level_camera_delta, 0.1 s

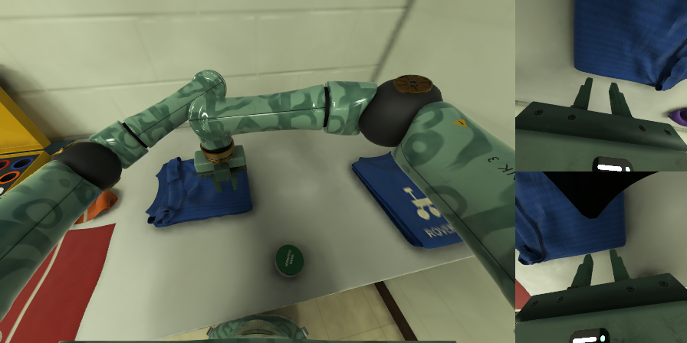R -84 381 281, 1 100 0, 98 0 21, 32. L -127 381 472, -6 97 23, -98 -1 -22, 32. Base. Head 0 49. Camera 1301, 0 75 66, 100 0 0

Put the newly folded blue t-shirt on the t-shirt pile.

R511512509499500503509 L513512503495500502507 B500500500 E500500
